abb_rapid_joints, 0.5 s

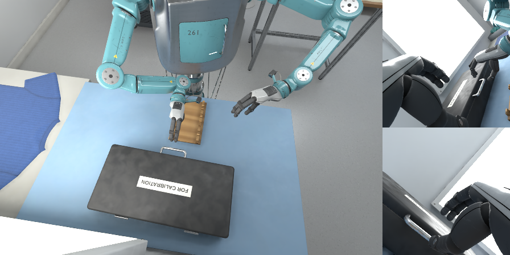R joints 59 33 -107 114 -31 -111 111, 471 -180 975, 69 -26 -67, 63 -24 74, 42, tips 15 19 124, 21 75 125, 5 75 125. L joints 92 52 -110 104 0 20 76, 467 71 1078, 16 -57 -81, -21 78 -59, 70, tips 15 -5 124, 21 -89 125, 4 -89 126. Torso joints 392. Base. Camera 802 -209 1683, -45 12 -89, 20 98 3
T_ROB_R: MoveAbsJ [58.8,32.8,-107.3,114.3,-31.3,-110.9,110.6], vmax, fine, tool0;
T_ROB_R: g_MoveTo 41.5;
T_ROB_R: Set_thumb [15.3,18.8,124.3];
T_ROB_R: Set_index [21.3,75.3,125.4];
T_ROB_R: Set_middle [4.5,75.3,125.2];
T_ROB_L: MoveAbsJ [92.3,51.6,-110.3,104.2,0.4,19.8,76.2], vmax, fine, tool0;
T_ROB_L: g_MoveTo 69.6;
T_ROB_L: Set_thumb [14.9,-4.6,124.2];
T_ROB_L: Set_index [21.4,-89.2,125.5];
T_ROB_L: Set_middle [4.3,-89.2,125.5];
Set_torso [391.7];
Set_base [0.0,0.0,0.0];

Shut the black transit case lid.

T_ROB_R: MoveAbsJ [59.1,41.7,-100.9,127.4,-28.2,-104.8,102.1], vmax, fine, tool0;
T_ROB_R: g_MoveTo 54.3;
T_ROB_R: Set_thumb [15.1,12.1,124.3];
T_ROB_R: Set_index [21.3,82.5,125.4];
T_ROB_R: Set_middle [4.5,82.7,125.2];
T_ROB_L: MoveAbsJ [92.3,51.5,-110.3,104.1,0.4,19.8,76.2], vmax, fine, tool0;
T_ROB_L: g_MoveTo 69.5;
T_ROB_L: Set_thumb [14.9,-4.9,124.2];
T_ROB_L: Set_index [21.4,-89.4,125.5];
T_ROB_L: Set_middle [4.3,-89.4,125.5];
